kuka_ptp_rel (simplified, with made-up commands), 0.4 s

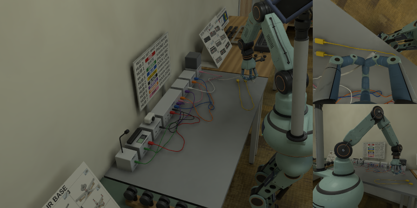R joints 52 34 109 -6 39 -141, 239 -379 909, -18 -1 -98, -7 100 0, 1, tips 0 -8 132, 6 4 128, -8 7 133. Torso joints 303. Base. Camera -65 1486 1977, 40 -73 -55, -90 -42 -9

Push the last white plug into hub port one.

PTP_REL {A1 -3.12, A2 -6.59, A3 7.93, A4 12.72, A5 -6.15, A6 16.57}
GRIP(0.0)
SET_thumb({thumb_x 0.0, thumb_y 3.5, thumb_z -2.2})
SET_index({index_x -3.1, index_y -2.1, index_z -1.8})
SET_middle({middle_x 4.2, middle_y -2.8, middle_z -3.1})
